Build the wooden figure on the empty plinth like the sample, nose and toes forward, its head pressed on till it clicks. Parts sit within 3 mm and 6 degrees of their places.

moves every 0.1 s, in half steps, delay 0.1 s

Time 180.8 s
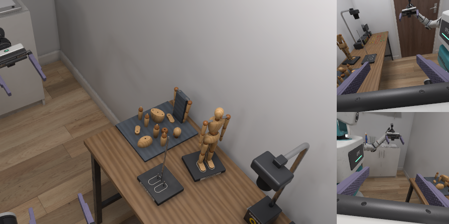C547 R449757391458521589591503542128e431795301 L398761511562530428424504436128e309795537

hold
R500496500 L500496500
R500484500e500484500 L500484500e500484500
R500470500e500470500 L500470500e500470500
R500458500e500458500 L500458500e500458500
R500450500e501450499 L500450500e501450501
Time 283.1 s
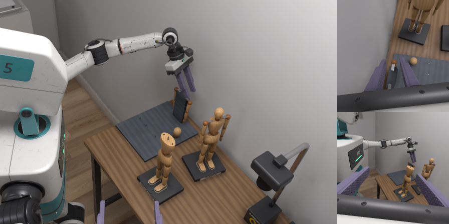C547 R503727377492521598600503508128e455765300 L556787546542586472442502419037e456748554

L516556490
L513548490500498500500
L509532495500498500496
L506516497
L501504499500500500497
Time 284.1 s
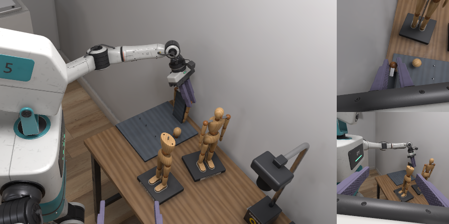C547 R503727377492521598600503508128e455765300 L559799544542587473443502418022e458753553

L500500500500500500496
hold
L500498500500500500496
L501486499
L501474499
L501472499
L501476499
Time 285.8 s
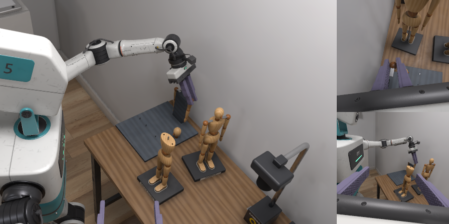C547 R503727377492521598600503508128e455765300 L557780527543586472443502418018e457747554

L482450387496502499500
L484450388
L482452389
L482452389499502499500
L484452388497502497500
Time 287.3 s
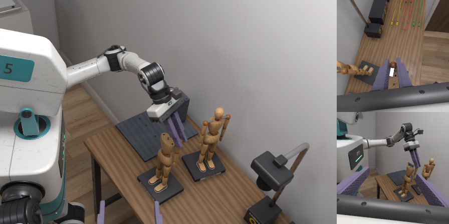C547 R503727377492521598600503508128e455765300 L542757453545583467442500419018e478735532

L500516500
hold
hold
L499500501
L496502499
L493502496
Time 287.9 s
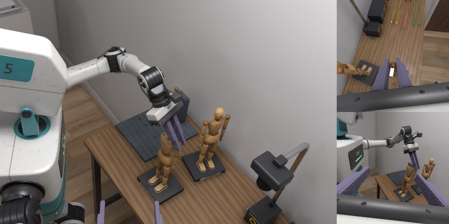C547 R503727377492521598600503508128e455765300 L541760453545583467442500419018e478737533

L492502494
L493502496
L497504497
L500506500
L500506500
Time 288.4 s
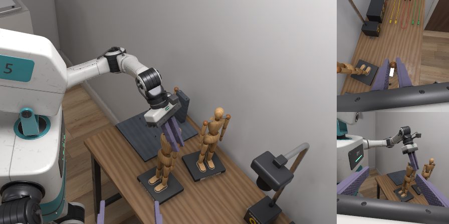C547 R503727377492521598600503508128e455765300 L540761452545583467442500419018e478738533

L500506500
L500506500
L501506501
L501508501
L500510500
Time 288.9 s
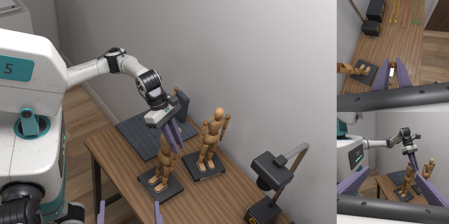C547 R503727377492521598600503508128e455765300 L540762452545583467442500419018e478738534

L500510500
L500508500
L500508500
hold
L500502500
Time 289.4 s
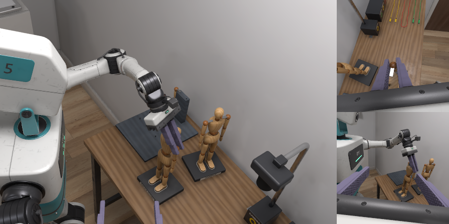C547 R503727377492521598600503508128e455765300 L540765452545583467442500419018e477740534

hold
hold
L500500500500498500514
hold
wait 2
L494494503
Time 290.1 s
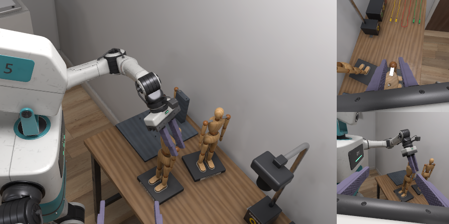C547 R503727377492521598600503508128e455765300 L540765452546583468442500418032e477740534

L486476511
L478460521
L475454532
L478462552499502499504
L486482578
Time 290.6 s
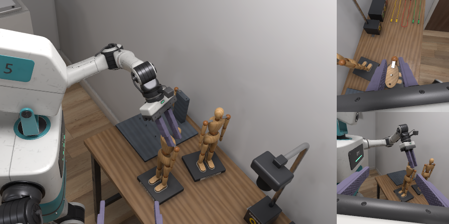C547 R503727377492521598600503508128e455765300 L535756457546583467442500418032e475737537

L494502600499500499500
L499516615497500497500
L503524622497500497500
L503528625497500497500
L503530625497500497500e416518548
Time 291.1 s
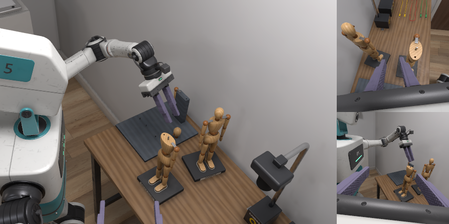C547 R503727377492521598600503508128e455765300 L534758483548581465442499419036e458742553

L503530625497500497500e419510539
L503530625497500497500
L503530625497500497500
L503530625497500497500
L503528625497500497500
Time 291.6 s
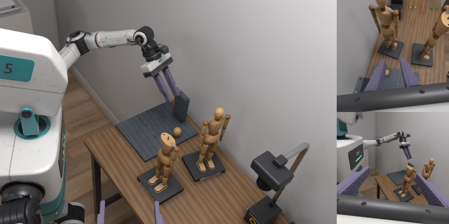C547 R503727377492521598600503508128e455765300 L535766517550578462441498419036e437746563

L503528625499498496500
L503530625499498496500
L503528622497500497500
L503528616497500497500
L505530601
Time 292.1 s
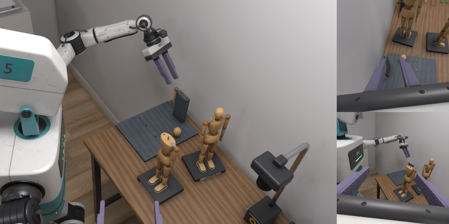C547 R503727377492521598600503508128e455765300 L536774551553575460442497419036e431748565

L507538571500500497500
L512542538
L511538514
L508526500
L503512497
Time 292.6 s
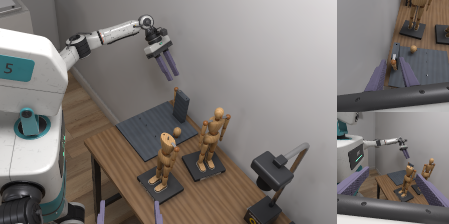C547 R503727377492521598600503508128e455765300 L538784568554573459441497419036e436750563

hold
L500500500
hold
L501506499500500500496
L507522496501500501500
L511542492
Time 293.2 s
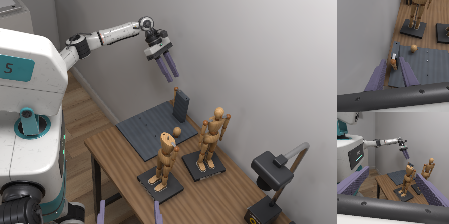C547 R503727377492521598600503508128e455765300 L539786567554574459441498419036e436751563

L514554489503498503500
L514554489
L511542492501500501496
L507528496
L504512499500500500497
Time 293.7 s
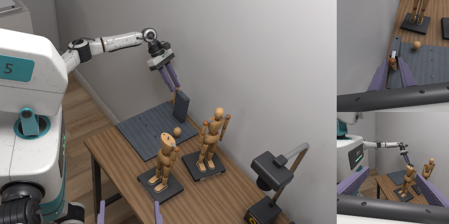C547 R503727377492521598600503508128e455765300 L542799565552575460442498419028e438755562

hold
L500500500
L500500500500500500496
hold
L500500500500500500496
